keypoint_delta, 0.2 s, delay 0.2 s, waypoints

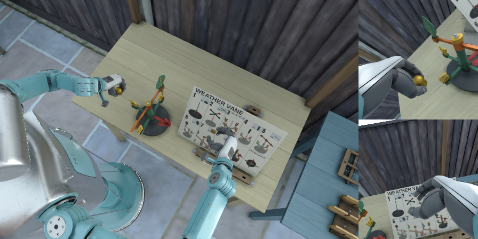R 119 934 289, -42 64 64, 84 0 54, 30, tips 15 24 124, 24 69 125, 7 69 125. L -281 1073 538, 3 100 0, -59 2 -81, 18, tips 15 -29 124, 24 -62 126, 6 -61 125. Base. Camera 1266, -1 94 35, 100 1 0

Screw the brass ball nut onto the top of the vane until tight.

R500499500497501497504501502t500500500i500500500m500500500 L499457492507501515490501491t501486496i499507498m500505498 B500500500
